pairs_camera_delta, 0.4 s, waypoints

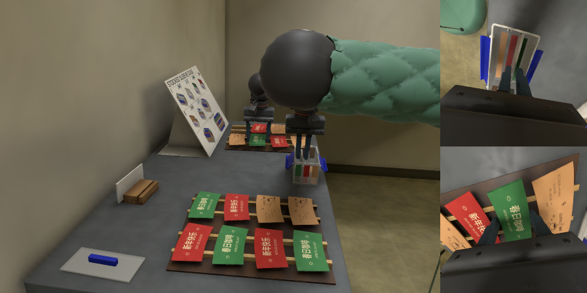R 146 -32 1337, 0 94 35, -99 -6 15, 62. L 251 25 1058, 1 94 35, -98 -6 18, 12. Base. Camera 1221, 0 -94 -35

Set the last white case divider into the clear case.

R: position x=+0 y=+0 z=-1 rotation rx=+0.1 ry=+0.5 rz=+0.0 grip=-12 | L: position x=-49 y=-41 z=-29 rotation rx=+0.1 ry=+0.5 rz=+0.2 grip=+10 | base forward=+0 left=+1 turn_left=+0.0
